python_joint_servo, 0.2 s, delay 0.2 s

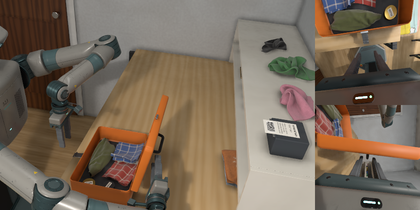R joints 84 32 -105 40 14 88 -3, 758 -177 203, -8 100 4, 22 -3 97, 36. L joints 108 9 -94 131 103 -78 114, 345 -30 132, 0 0 -100, -10 -99 0, 50. Torso joints 589. Base. Camera 774 -1033 1068, -3 82 -57, 99 8 6
right.servo_j([1.469, 0.561, -1.827, 0.697, 0.237, 1.543, -0.047])
right.gripper.move(0.036)
left.servo_j([1.885, 0.156, -1.635, 2.283, 1.798, -1.362, 1.990])
left.gripper.move(0.050)
torso.move(0.589)
base.move(0.000, 0.000, 0.000)

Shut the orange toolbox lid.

right.servo_j([1.467, 0.542, -1.823, 0.686, 0.236, 1.544, -0.043])
left.servo_j([1.884, 0.157, -1.636, 2.286, 1.797, -1.362, 1.990])
